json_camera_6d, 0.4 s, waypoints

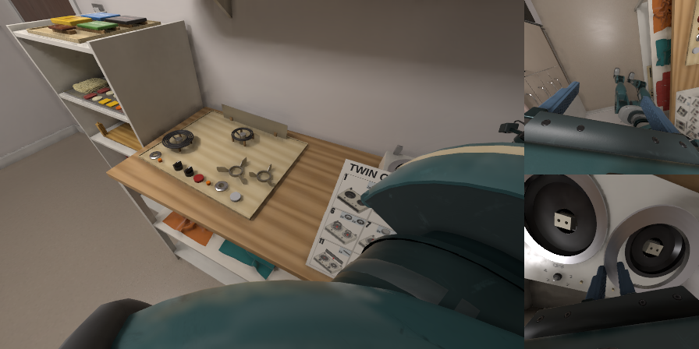R 600 33 548, -1 70 71, 100 0 2, 20. L -413 49 50, 0 70 72, 83 -40 39, 110. Base. Head -34 46. Camera 564, 0 -70 -72
{"right": {"position": [0.600, 0.033, 0.548], "rotation": [-0.011, -0.714, 0.700, 1.000, 0.003, 0.018], "gripper": 0.020}, "left": {"position": [-0.413, 0.049, 0.050], "rotation": [-0.564, -0.591, 0.577, 0.826, -0.404, 0.394], "gripper": 0.110}, "base": [0.000, 0.000, 0.000], "head": [-0.599, 0.797]}

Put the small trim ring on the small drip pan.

{"right": {"position": [0.635, 0.066, 0.568], "rotation": [-0.023, -0.714, 0.700, 1.000, -0.016, 0.017], "gripper": 0.011}, "left": {"position": [-0.413, 0.049, 0.050], "rotation": [-0.564, -0.591, 0.577, 0.826, -0.403, 0.394], "gripper": 0.110}, "base": [0.000, 0.000, 0.000], "head": [-0.598, 0.797]}
